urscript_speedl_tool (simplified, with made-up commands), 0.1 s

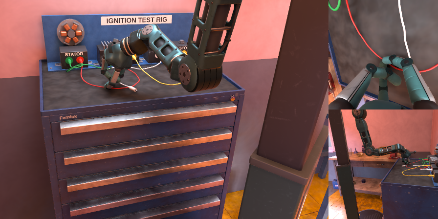R -176 447 1011, -40 91 9, 89 41 -20, 12, tips 0 30 106, 6 3 147, -5 3 148. Base. Camera 1418, 2 47 88, 100 -5 0

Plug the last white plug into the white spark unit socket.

speedl(in_tool([-0.018, -0.041, 0.018, 0.00, 0.00, 0.00]), a=5)
rq_move(255)
set_thumb([0.000, -0.011, -0.021])
set_index([0.000, 0.000, 0.000])
set_middle([0.000, 0.000, 0.000])
set_base([0.000, 0.000, 0.00])
